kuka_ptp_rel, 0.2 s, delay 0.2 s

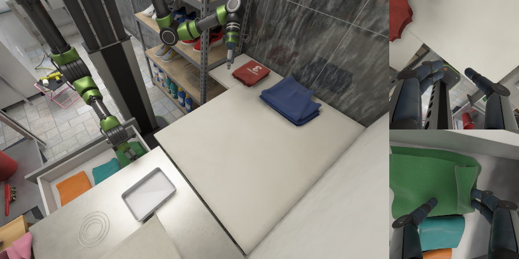R joints 0 3 67 -5 -96 -10, 432 -221 823, 22 4 -97, 96 18 23, 63, tips 0 -41 145, 12 39 147, -12 40 147. L joints 42 8 111 52 -108 108, 459 424 1135, 14 -7 -99, 63 -77 15, 40, tips 0 29 145, 12 -28 147, -12 -28 146. Torso joints 839. Base. Camera 1004 -197 1710, -47 33 -82, 60 80 -2

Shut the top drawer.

R: PTP_REL {A1 0.57, A2 -1.93, A3 4.92, A4 -0.01, A5 -1.86, A6 -0.77}
R: GRIP(62.7)
L: GRIP(39.7)
